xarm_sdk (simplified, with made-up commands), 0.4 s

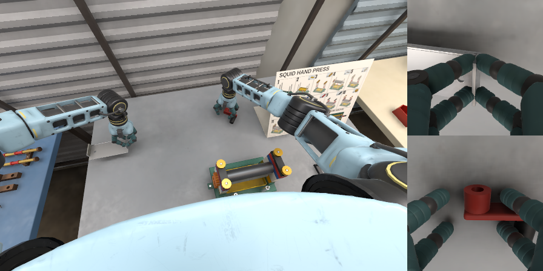R 569 -223 16, 0 -1 -100, -59 -81 0, 45, tips 19 -31 131, 19 31 131, -19 30 131, -19 -31 131. L 478 254 65, -10 22 -97, 0 -98 -22, 0, tips 19 7 129, 19 -6 129, -19 -7 130, -19 6 129. Base. Camera 118 -13 672, 46 -10 -88, -21 -98 0
right.set_servo_cartesian([568.9, -223.3, 16.5, 179.8, -0.4, -36.4])
right.set_gripper_position(346)
right.move_thumb(18.8, -30.8, 131.4)
right.move_index(18.6, 30.8, 131.2)
right.move_middle(-18.6, 30.2, 131.1)
right.move_ring(-18.6, -30.5, 130.8)
left.set_servo_cartesian([477.6, 254.1, 64.7, -167.2, 5.5, 1.5])
left.set_gripper_position(0)
left.move_thumb(18.8, 7.0, 129.1)
left.move_index(18.6, -6.4, 129.1)
left.move_middle(-18.6, -7.2, 129.7)
left.move_ring(-18.6, 6.0, 128.9)
base.move(0.0, 0.0, 0.0)

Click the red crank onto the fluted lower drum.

right.set_servo_cartesian([567.0, -225.4, 18.5, 180.2, -0.1, -36.9])
right.set_gripper_position(71)
right.move_thumb(18.8, -12.6, 126.4)
right.move_index(18.6, 3.8, 123.2)
right.move_middle(-18.6, 3.2, 123.0)
right.move_ring(-18.6, -3.7, 123.8)
left.set_servo_cartesian([477.6, 254.0, 65.1, -167.0, 5.5, 1.6])
left.move_thumb(18.8, -20.0, 111.1)
left.move_index(18.6, 34.6, 91.1)
left.move_middle(-18.6, 34.8, 86.7)
left.move_ring(-18.6, -34.1, 91.4)
